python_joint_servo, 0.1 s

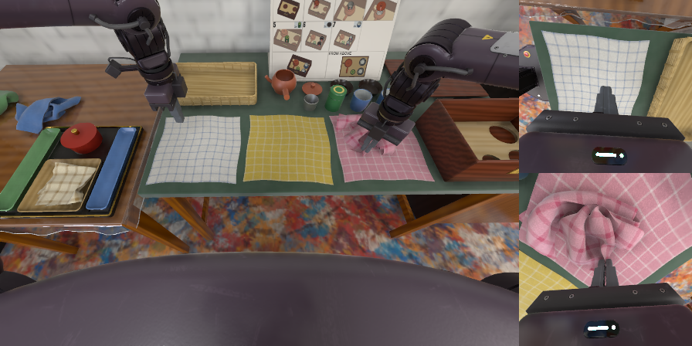R joints 119 53 -130 100 -71 13 -5, 486 -314 767, 0 0 -100, -67 -75 0, 2. L joints 126 33 -130 93 -70 28 54, 530 217 841, 0 0 -100, 100 -1 0, 0. Torso joints 555. Base. Head 0 60. Camera 123 -1 1249, 50 0 -87, 0 -100 0
right.servo_j([2.070, 0.928, -2.265, 1.747, -1.239, 0.234, -0.085])
right.gripper.move(0.002)
left.servo_j([2.191, 0.579, -2.271, 1.621, -1.216, 0.487, 0.940])
left.gripper.move(0.000)
torso.move(0.555)
base.move(0.000, 0.000, 0.000)
head.move(0.000, 1.046)

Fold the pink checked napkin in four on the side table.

right.servo_j([2.125, 0.937, -2.236, 1.749, -1.305, 0.280, -0.090])
right.gripper.move(0.004)
